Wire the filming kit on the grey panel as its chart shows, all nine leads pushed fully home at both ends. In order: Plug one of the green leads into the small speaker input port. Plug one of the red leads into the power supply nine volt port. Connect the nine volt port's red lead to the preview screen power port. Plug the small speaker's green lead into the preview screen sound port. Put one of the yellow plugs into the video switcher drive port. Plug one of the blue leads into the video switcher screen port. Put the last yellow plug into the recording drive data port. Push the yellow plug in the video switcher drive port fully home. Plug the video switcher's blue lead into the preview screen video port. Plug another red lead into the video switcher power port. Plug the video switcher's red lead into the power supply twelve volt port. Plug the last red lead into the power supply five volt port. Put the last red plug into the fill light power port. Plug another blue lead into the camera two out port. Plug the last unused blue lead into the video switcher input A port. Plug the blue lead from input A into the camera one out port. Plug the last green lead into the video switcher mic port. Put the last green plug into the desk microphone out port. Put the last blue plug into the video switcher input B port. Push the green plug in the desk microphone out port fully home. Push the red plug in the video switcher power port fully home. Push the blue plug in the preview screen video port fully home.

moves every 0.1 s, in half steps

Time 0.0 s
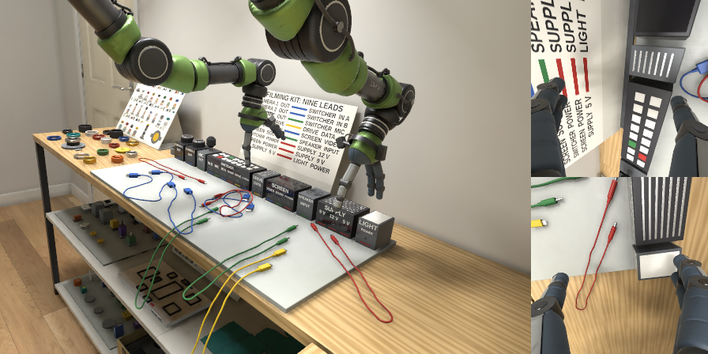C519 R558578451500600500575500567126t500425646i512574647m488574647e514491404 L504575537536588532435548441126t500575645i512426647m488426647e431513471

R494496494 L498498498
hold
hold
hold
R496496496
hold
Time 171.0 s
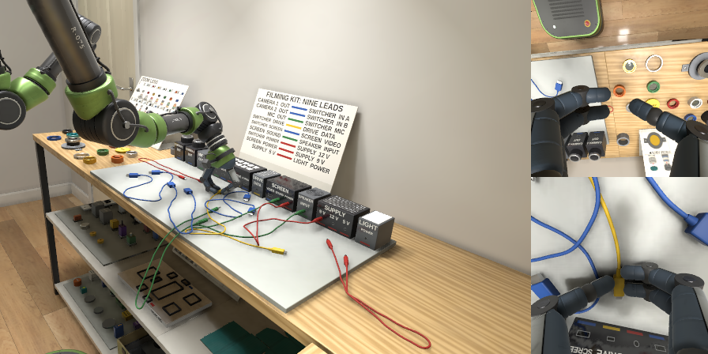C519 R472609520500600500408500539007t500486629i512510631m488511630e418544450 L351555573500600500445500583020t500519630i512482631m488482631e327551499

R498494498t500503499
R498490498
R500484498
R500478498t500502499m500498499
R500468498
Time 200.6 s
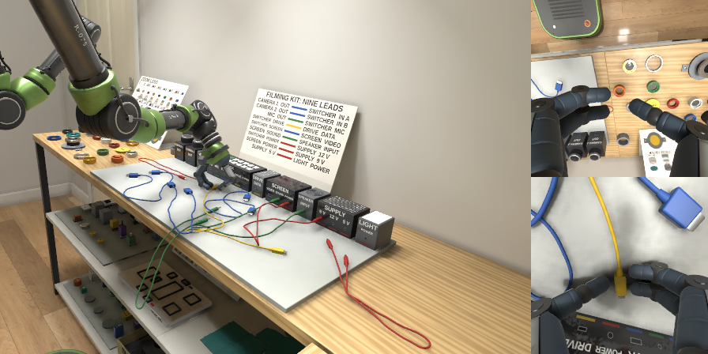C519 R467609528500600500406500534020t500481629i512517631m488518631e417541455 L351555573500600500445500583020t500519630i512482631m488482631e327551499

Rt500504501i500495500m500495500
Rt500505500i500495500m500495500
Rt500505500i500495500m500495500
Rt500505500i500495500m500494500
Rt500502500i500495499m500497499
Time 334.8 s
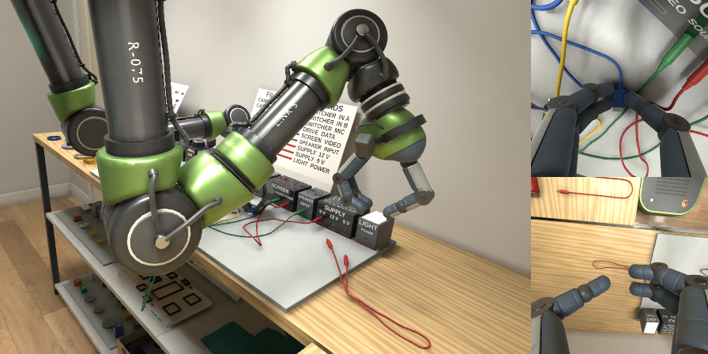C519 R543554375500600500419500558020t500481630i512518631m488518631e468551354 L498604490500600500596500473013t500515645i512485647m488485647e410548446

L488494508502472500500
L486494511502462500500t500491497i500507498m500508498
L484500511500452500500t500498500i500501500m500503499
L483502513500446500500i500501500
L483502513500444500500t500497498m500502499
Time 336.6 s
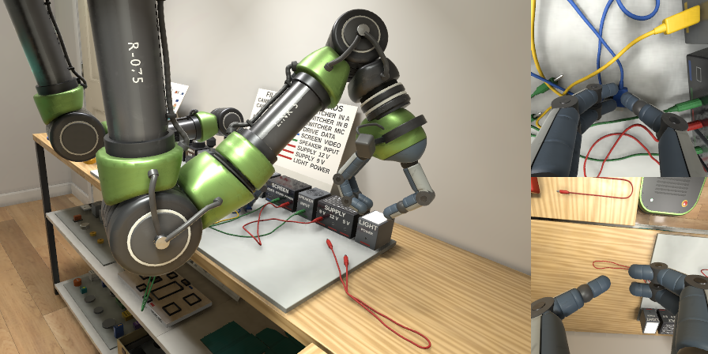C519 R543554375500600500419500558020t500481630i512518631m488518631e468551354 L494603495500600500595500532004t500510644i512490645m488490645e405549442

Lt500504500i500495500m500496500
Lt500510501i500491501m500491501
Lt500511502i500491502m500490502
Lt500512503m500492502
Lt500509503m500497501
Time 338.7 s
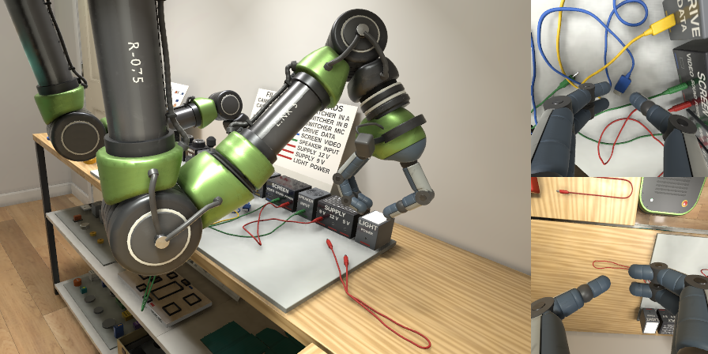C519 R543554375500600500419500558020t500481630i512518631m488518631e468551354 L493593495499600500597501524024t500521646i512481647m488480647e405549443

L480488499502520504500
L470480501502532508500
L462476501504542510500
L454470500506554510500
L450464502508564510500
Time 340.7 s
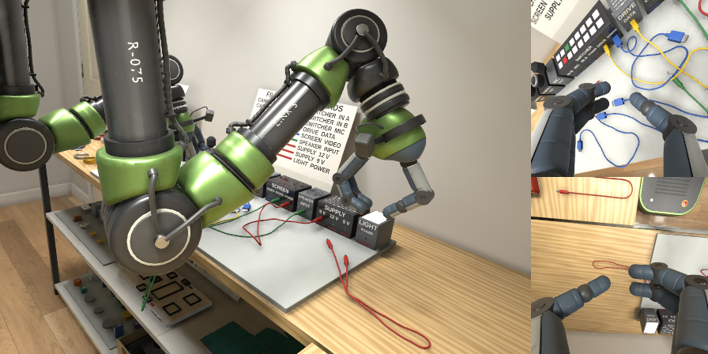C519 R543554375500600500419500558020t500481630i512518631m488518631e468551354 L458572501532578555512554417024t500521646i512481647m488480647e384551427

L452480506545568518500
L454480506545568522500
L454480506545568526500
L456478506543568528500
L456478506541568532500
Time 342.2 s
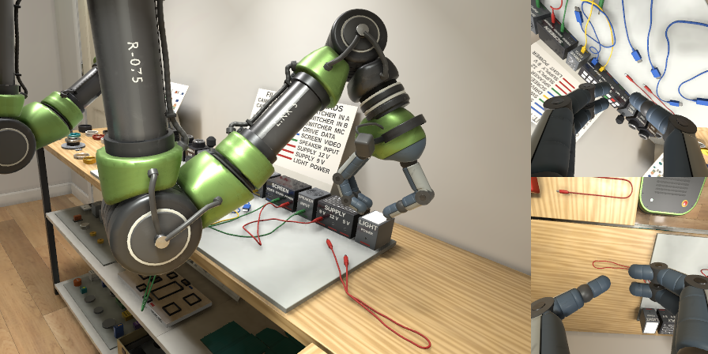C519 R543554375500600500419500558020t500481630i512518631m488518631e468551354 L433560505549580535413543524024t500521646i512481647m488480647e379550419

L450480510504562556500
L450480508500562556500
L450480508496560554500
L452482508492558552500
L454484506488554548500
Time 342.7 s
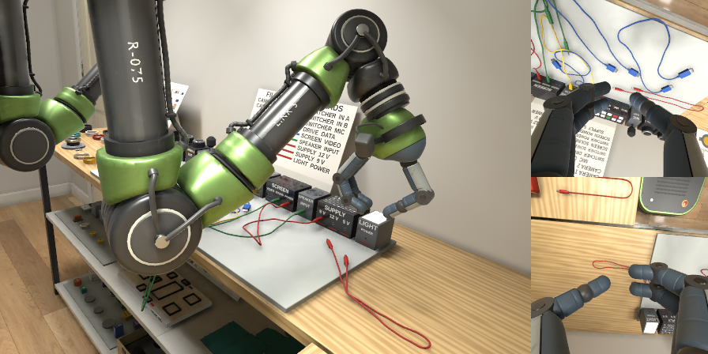C519 R543554375500600500419500558020t500481630i512518631m488518631e468551354 L423557507528595517420513559024t500521646i512481647m488480647e384551426

L460486507486550544500
L464488505487544540500
L470488505487538534500
L474490505489532528500
L478490505489526522500
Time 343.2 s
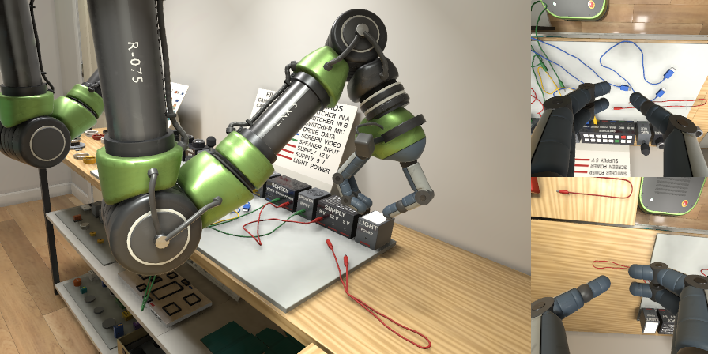C519 R543554375500600500419500558020t500481630i512518631m488518631e468551354 L417555508507600504438501578024t500521646i512481647m488480647e389552433

L482494503491520518500
L486494501494514512500
L492496500498510508500
hold
hold
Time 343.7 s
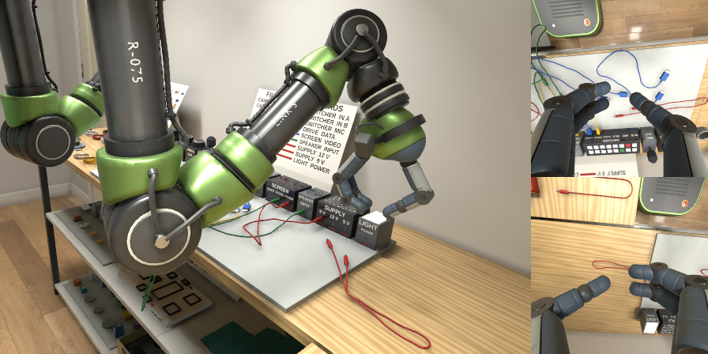C519 R543554375500600500419500558020t500481630i512518631m488518631e468551354 L415554509500600500445500583024t500521646i512481647m488480647e390551435

hold
hold
B500503500
B500512500
B500525500
B500537501
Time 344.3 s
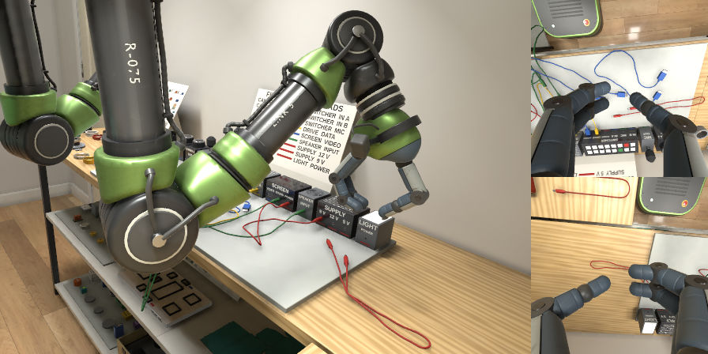C519 R541555377499600501419499558020t500481630i512518631m488518631e465551357 L413554511499600501445499583024t500521646i512481647m488480647e387551438

B500548501
B500557501
B500562501
B500564501
B500563501
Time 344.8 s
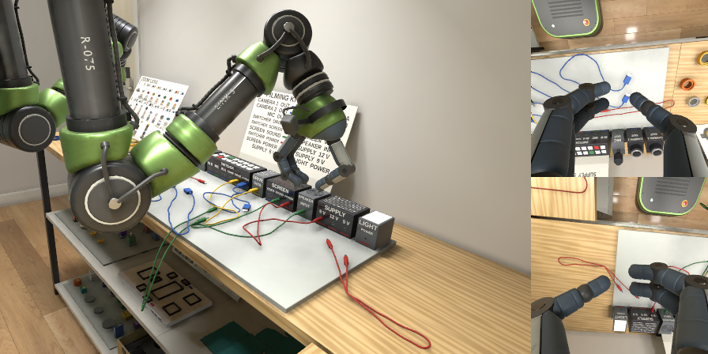C519 R519554400500600500419500558020t500481630i512518631m488518631e445551378 L391555533500600500444500583024t500521646i512481647m488480647e367551459

B500559501
B500552501
B500543501
B500532501
B500519501
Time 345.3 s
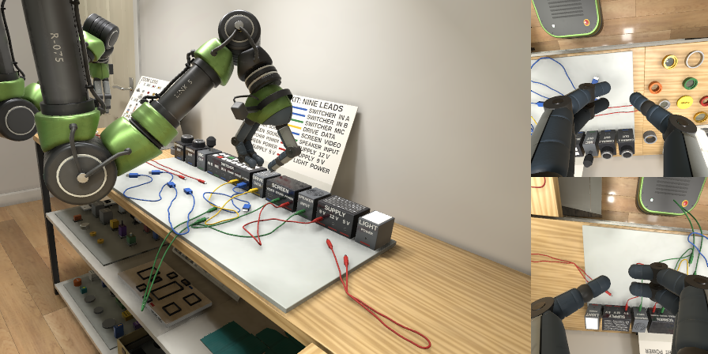C519 R501554419500600500418500558020t500481630i512518631m488518631e428551396 L372555551500600500444500583024t500521646i512481647m488480647e349551476

hold
hold
hold
hold
hold
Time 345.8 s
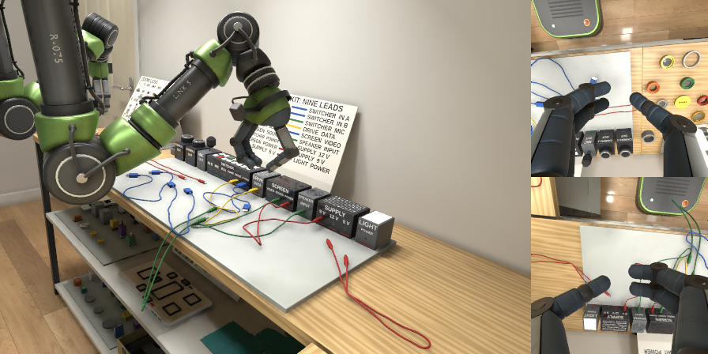C519 R502554419500600500418500558020t500481630i512518631m488518631e427551397 L373554551500600501444499583024t500521646i512481647m488480647e348551478

hold
hold
hold
hold
R500504508506506496500t500497500i500502500m500502500
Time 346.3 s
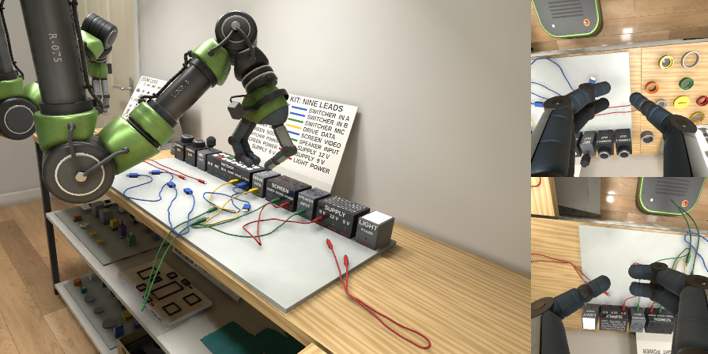C519 R501554420500600500418500558020t500481630i512518631m488518631e427551397 L372555552500600500444500583024t500521646i512481647m488480647e348551478

R497508520510512494500t500495500i500504500m500504500
R495514536518522491500
R492518548524528487500
R492522558531536485500
R494526564539542485500
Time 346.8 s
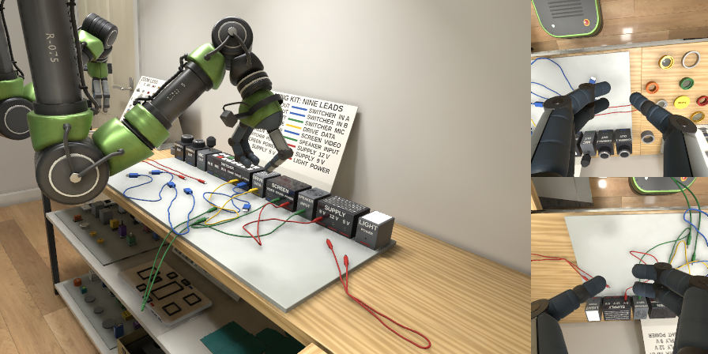C519 R500557427507599511427498568029t500476630i512522631m488522631e424552396 L372554552500600501444500583024t500521646i512481647m488480647e348551478

R494528568544548488500
R494532568548552492500
R492532568552554496500
R490534564552556500500
R488534562552558504500
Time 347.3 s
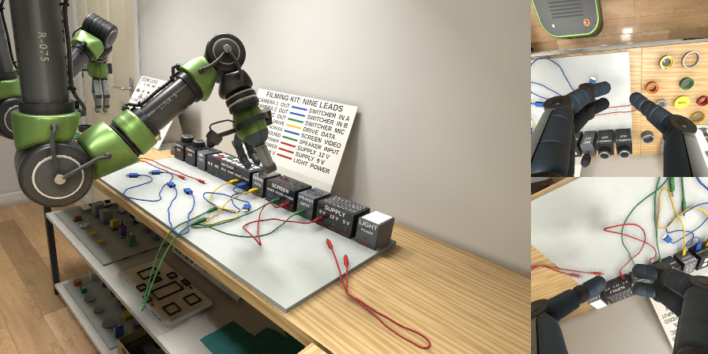C519 R500563441521591536453477585029t500476630i512522631m488522631e419551392 L372554552500600501444500583024t500521646i512481647m488480647e348551478

R488534560552558508500
R488534556550560512500
R490534554549562516500
R490532552547564520500
R490532550545564524500
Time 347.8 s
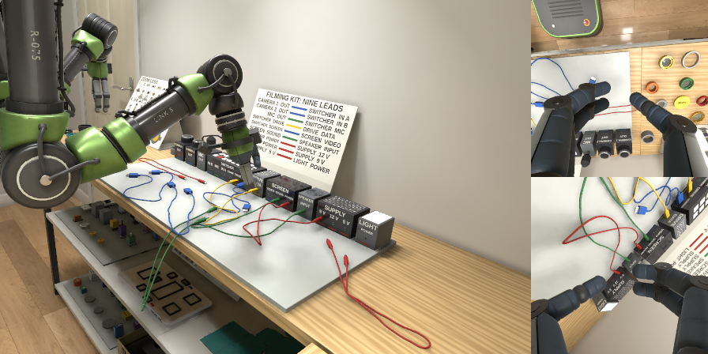C519 R498570453533578553492446584029t500476630i512522631m488522631e415551389 L372554552500600501444500583024t500521646i512481647m488480647e348551478

R492530548541564528500
R494530548539564529500
R494528550537564531500
R494528552535564535500
R496528554531564539500
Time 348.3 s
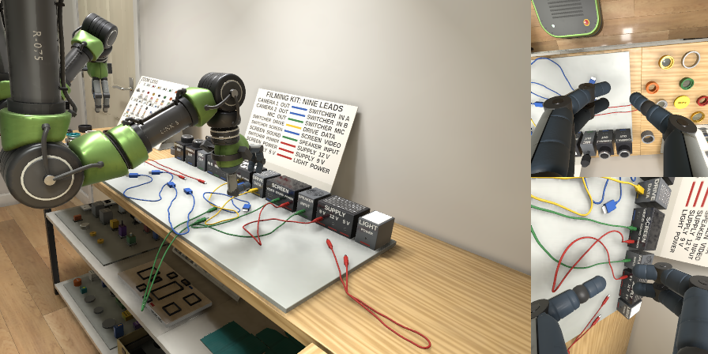C519 R497575463543570556536429561029t500476630i512522631m488522631e417551390 L372554552500600501444500583024t500521646i512481647m488480647e348551478

R498528554527564541500
R498530558520562543500
R498532560516562547500
R500534562512560548500
R500536562506558550500
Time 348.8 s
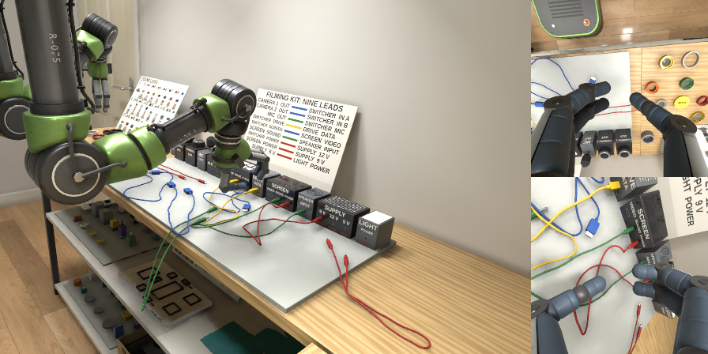C519 R497582475545576547575439527029t500476630i512522631m488522631e424551396 L372554552500600501444500583024t500521646i512481647m488480647e348551478

R500540560500554552500
R498542558494550552500
R498540554488546550500
R496536548484540545500
R495530540482536541500
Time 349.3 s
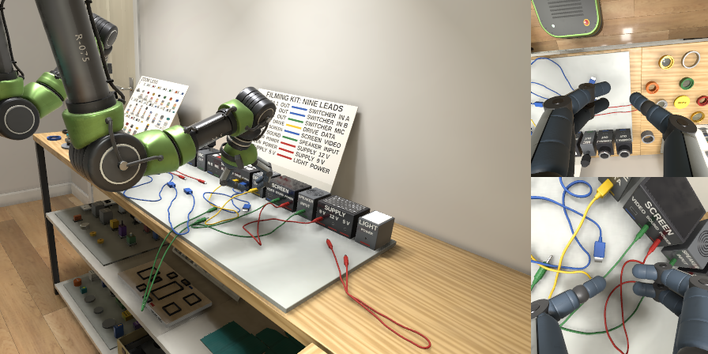C519 R497590486530590531595469499029t500476630i512522631m488522631e436550408 L372554552500600501444500583024t500521646i512481647m488480647e348551478

R493526532481530535500
R493522524483524529500
R493516520485520525500
R493512514487516520500
R496508510491512514500
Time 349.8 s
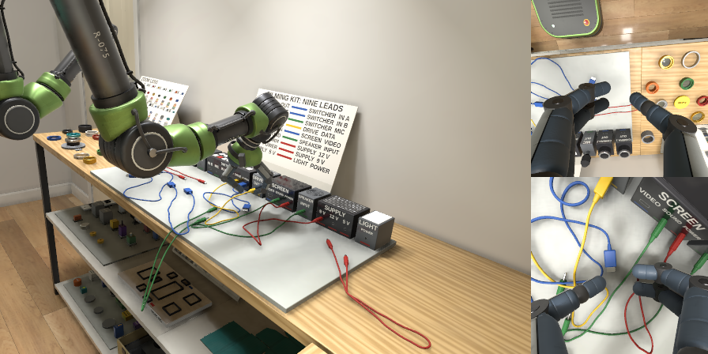C519 R495595491515598516598488485029t500476630i512522631m488522631e444546417 L372554552500600501444500583024t500521646i512481647m488480647e348551478

R496504506494506510500
hold
hold
R498498498500500500500
R500498498
hold
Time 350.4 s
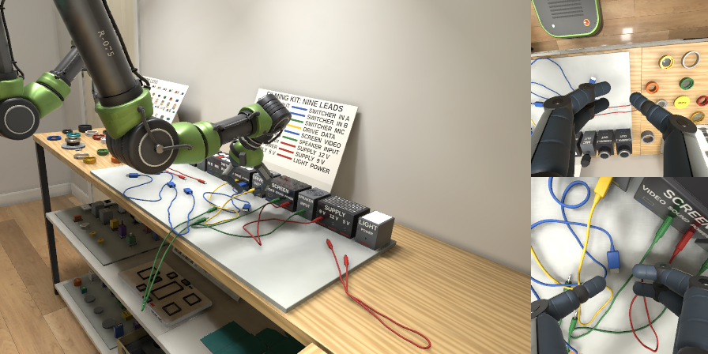C519 R495595491511599512598491482029t500476630i512522631m488522631e446545419 L372554552500600501444500583024t500521646i512481647m488480647e348551478

R500500500
R500508504498498502500
R498518510494496504500
R497528516490492508500
R497538520488488510500
R497544520486488511500
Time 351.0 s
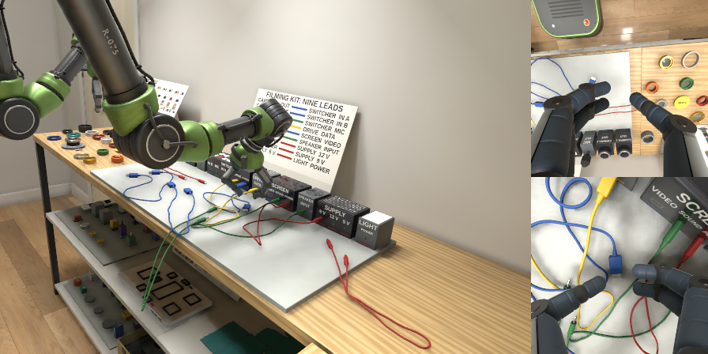C519 R495599494508599509599494486029t500476630i512522631m488522631e449543423 L372554552500600501444500583024t500521646i512481647m488480647e348551478

R497546518488488512500
R500542512490490510500
R500538506492492508500
R500530500494494504500
R498522498496496504500
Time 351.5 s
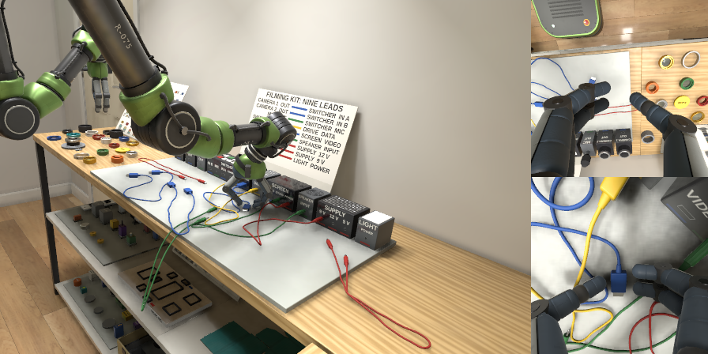C519 R494608496501600501600499493029t500476630i512522631m488522631e454539430 L372554552500600501444500583024t500521646i512481647m488480647e348551478

R498514498
hold
hold
hold
hold
Rt500504501i500495500m500495500
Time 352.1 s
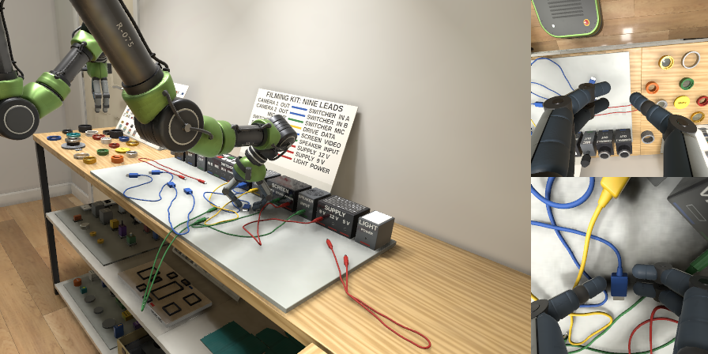C519 R494609496500600500600500494028t500477629i512522631m488522631e455538431 L372555552500600501444500583024t500521646i512481647m488480647e348551478

hold
Rt500505500i500495500m500495500
Rt500505500i500495500m500495500
Rt500505500i500495500m500495500
Rt500505500i500495500m500495500
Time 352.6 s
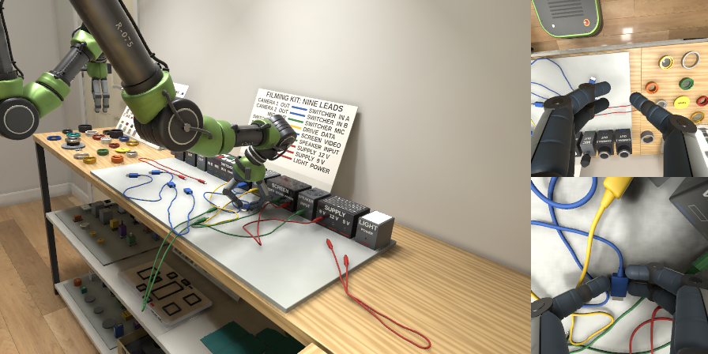C519 R494609496500600500600501494017t500481629i512514631m488515631e455538431 L372555552500600500444500583024t500521646i512481647m488480647e348551478

Rt500505500i500495500m500495500
Rt500503500i500495500m500498500
Rt500499500i500495500m500500499
Rt500502499i500499499m500498499
Rt500505498i500498498m500496498
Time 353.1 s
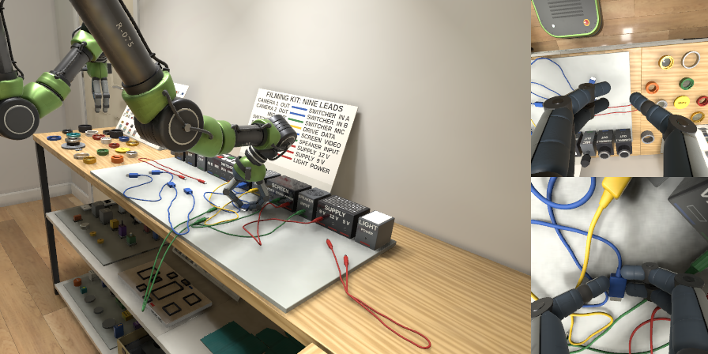C519 R494609496500600500600501494014t500481629i512510631m488513631e455538431 L372555552500600500444500583024t500521646i512481647m488480647e348551478

Rt500508497i500497497m500495498
R500500496
R500494496502502496500
R500486496504504496500
R500478498506504494500
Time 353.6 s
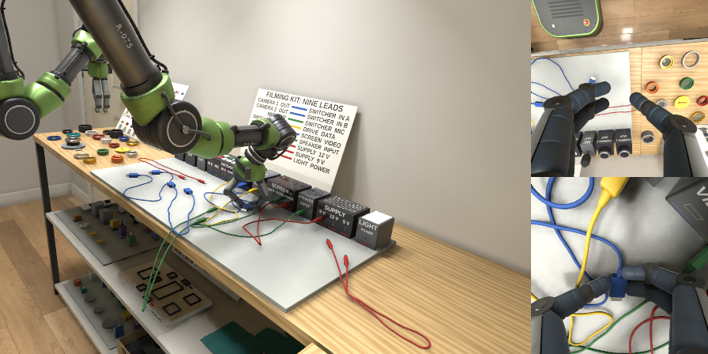C519 R494608496501600501600499493011t500483629i512511630m488513631e454539430 L372555552500600500444500583024t500521646i512481647m488480647e348551478

R498468498506506494500
R498458498508508492500
R496454496508508492500
R498452496510508492500
R498462496508506494500
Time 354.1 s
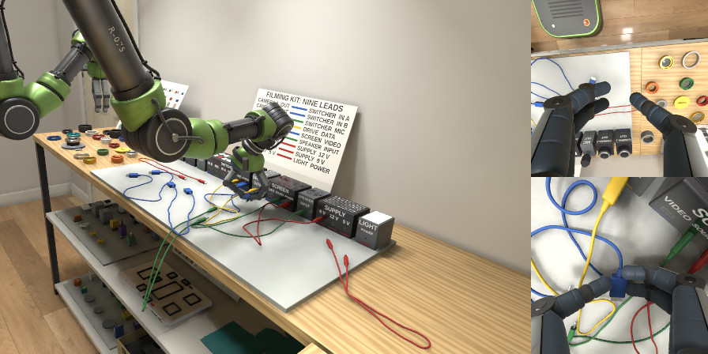C519 R494601496506600507599495488011t500483629i512511630m488513631e451542426 L372554552500600500444500583024t500521646i512481647m488480647e348551478

hold
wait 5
R498498500
hold
hold
R500498502504494494500
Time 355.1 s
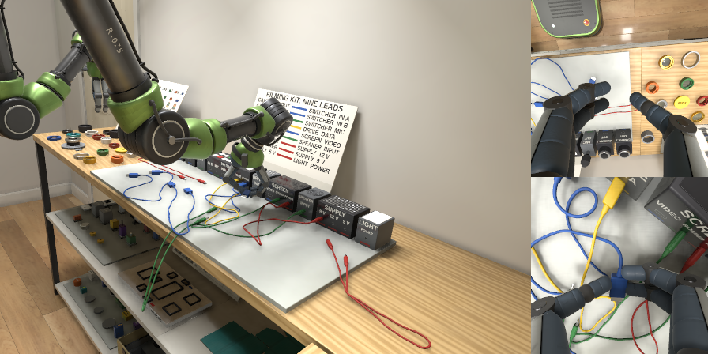C519 R494599496507599508599494487011t500483629i512511630m488513631e450543425 L372554552500600501444500583024t500521646i512481647m488480647e348551478

R500500502508486488500
R500502502513476480500
R500502502515468475500
R500502502517458469500
R500500502517450467500
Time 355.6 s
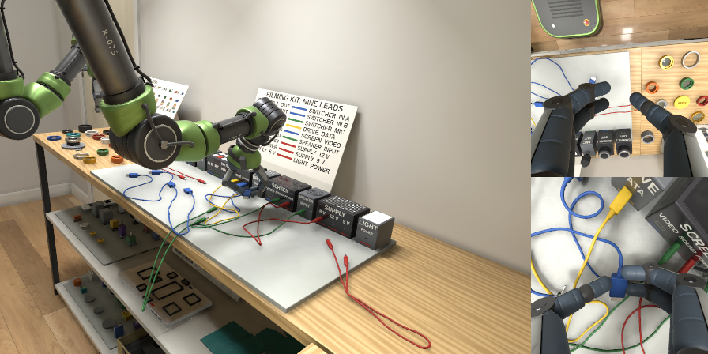C519 R495599497517597518598482501011t500483629i512511630m488513631e446545422 L372554552500600500444500583024t500521646i512481647m488480647e348551478

R500500500515442465500
R500500498511436462500
R498502496507432464500
R498500496503428464500
R498502496497428468500
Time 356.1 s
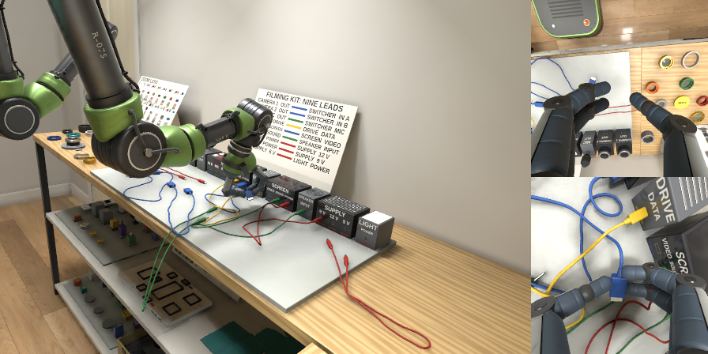C519 R495599498528589535583459538011t500483629i512511630m488513631e440547417 L372554552500600500444500583024t500521646i512481647m488480647e348551478

R500500496495426470500
R500502496489426472500
R500500496487426474500
R500500498483426477500
R502498498481426479500
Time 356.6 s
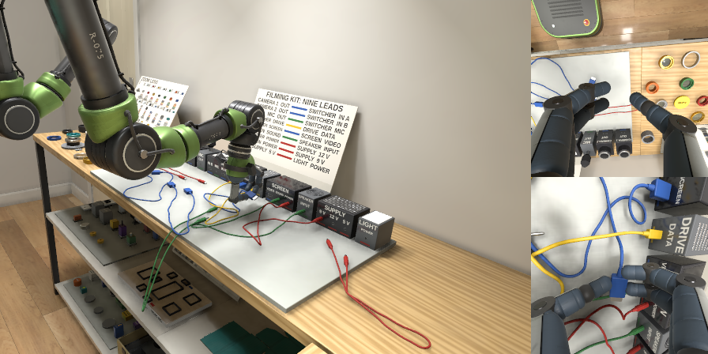C519 R495599497525586544545450574011t500483629i512511630m488513631e438548416 L372554552500600500444500583024t500521646i512481647m488480647e348551478

R502498498479426481500
R502498498475426483500
R500498498472426487500
R500498498468428491500
R498498494466428493500
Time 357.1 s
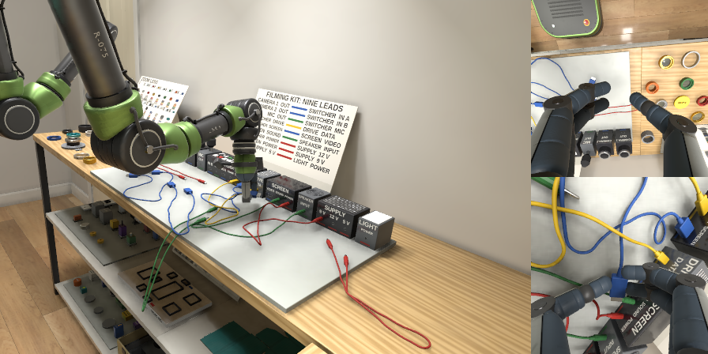C519 R496599497513591539498461592011t500483629i512511630m488513631e440546420 L372554552500600501444500583024t500521646i512481647m488480647e348551478

R498496492464428495500
R496496492464428497500
R494496494464430497500
R494498496466430497500
R496498498470430497500
